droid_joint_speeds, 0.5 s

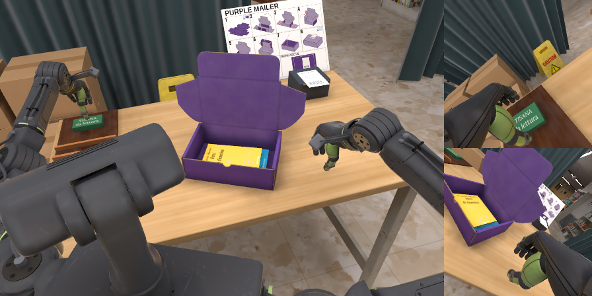R joints 95 69 -73 116 82 -67 26, 482 -246 913, 13 6 -99, 91 40 14, 35, tips 15 22 124, 21 72 126, 4 71 125, -13 71 122, -28 74 109. L joints 89 46 -59 42 56 -70 17, 663 522 882, 6 0 -100, -91 -42 -6, 72, tips 15 -3 124, 21 -90 125, 4 -90 125, -13 -91 122, -27 -90 109. Torso joints 222. Base. Camera -144 -157 1461, 74 20 -64, 21 -98 -6

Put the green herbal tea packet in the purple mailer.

[0.00, 0.00, 0.00, 0.00, 0.00, 0.00, 0.00, 0.64, 0.000, 0.000, 0.000, 0.000, 0.000, 0.000, 0.000, 0.000, 0.000, 0.000, 0.000, 0.000, 0.000, 0.000, 0.000, 0.02, -0.04, 0.00, -0.09, -0.01, 0.02, -0.03, 0.25, 0.000, 0.000, 0.000, 0.000, 0.000, 0.000, 0.000, 0.000, 0.000, 0.000, 0.000, 0.000, 0.000, 0.000, 0.000, 0.000, 0.000, 0.000, 0.000]
